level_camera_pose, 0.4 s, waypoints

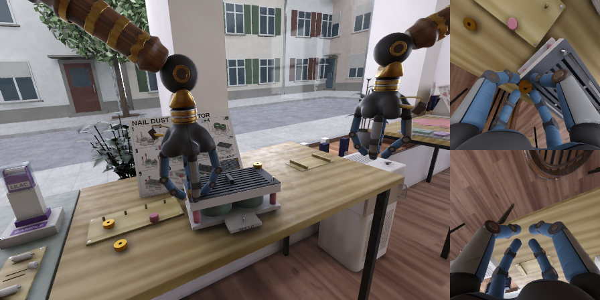R 444 231 616, 0 100 0, -77 0 64, 30, tips 0 -25 178, 25 0 179, 0 25 178, -25 0 179. L -97 265 489, 1 100 0, -29 0 96, 36, tips 0 28 178, 28 0 178, 0 -28 178, -29 0 178. Base. Camera 378, -2 31 95, 100 6 0
R611558404500600500423500564030t500500500i500500500m500500500r500500500 L476566372501600500471500596036t500500500i500500500m500500500r500500500 B500500500

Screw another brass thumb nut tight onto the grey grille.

R611558404500600500424500564031 L476566373500600500410500544038i502500500m500499500r499500500
